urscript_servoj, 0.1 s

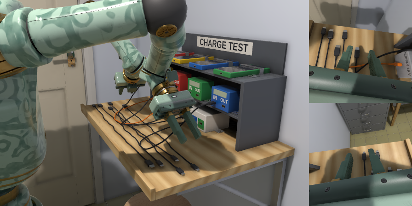R joints 117 30 -131 110 -149 128 116, 469 -319 79, 7 -76 -64, -100 -9 0, 36. L joints 114 3 -127 91 137 -128 30, 490 165 78, 11 76 -65, 99 -14 0, 36. Torso joints 275. Base. Camera 101 -855 372, 43 85 -30, 89 -45 -1
servoj([2.0404, 0.5215, -2.2888, 1.9189, -2.5990, 2.2360, 2.0288]) # right
rq_move(171) # right
servoj([1.9917, 0.0568, -2.2169, 1.5945, 2.3864, -2.2363, 0.5173]) # left
rq_move(172) # left
set_torso([0.275])
set_base([0.000, 0.000, 0.0000])

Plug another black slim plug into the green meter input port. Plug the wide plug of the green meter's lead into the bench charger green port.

servoj([1.9670, 0.5065, -2.2746, 1.8159, -2.5772, 2.2525, 2.0730]) # right
servoj([1.9459, 0.0477, -2.2420, 1.5265, 2.3884, -2.2117, 0.5355]) # left
set_base([0.000, 0.000, 0.0002])
